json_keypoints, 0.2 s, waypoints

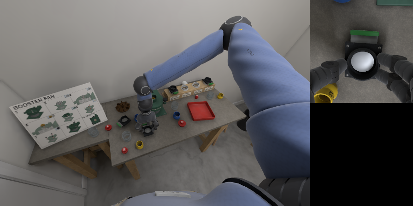R 549 -30 850, 0 1 -100, 15 -99 -1, 47, tips 0 -35 176, 15 35 178, -15 35 178. Base. Camera 136 -17 1537, 68 -11 -73, -16 -99 0
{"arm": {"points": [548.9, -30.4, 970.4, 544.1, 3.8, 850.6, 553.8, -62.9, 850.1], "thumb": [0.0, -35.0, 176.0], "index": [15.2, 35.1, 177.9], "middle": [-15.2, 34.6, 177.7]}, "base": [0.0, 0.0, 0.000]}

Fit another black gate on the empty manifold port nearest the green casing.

{"arm": {"points": [551.5, -32.6, 995.6, 549.0, -5.6, 875.8, 554.0, -57.7, 875.4], "thumb": [0.0, -15.9, 171.0], "index": [15.2, 19.2, 173.8], "middle": [-15.2, 19.9, 174.5]}, "base": [0.1, 0.2, 0.000]}
